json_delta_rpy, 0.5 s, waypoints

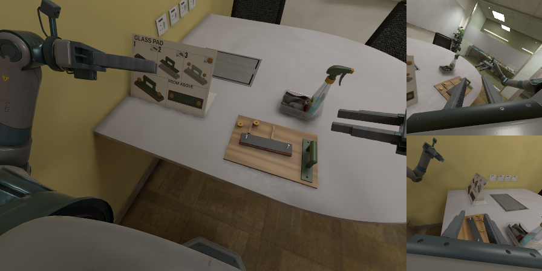R 577 -196 284, 26 89 -37, 95 -30 -6, 56. L 437 285 415, 41 -89 -19, -68 -43 59, 46. Base. Head 22 53. Camera 123 28 662, 56 22 -80, 37 -93 0

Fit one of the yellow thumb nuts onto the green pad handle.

{"right": {"position": {"x": 12.1, "y": -19.0, "z": -80.5}, "rotation": {"roll": -10.4, "pitch": 18.8, "yaw": -27.3}}, "left": {"position": {"x": 71.1, "y": -73.7, "z": 35.2}, "rotation": {"roll": -8.0, "pitch": 32.7, "yaw": -13.7}}, "base": {"forward": 0.0, "left": -0.2, "turn_left": 0.0}}
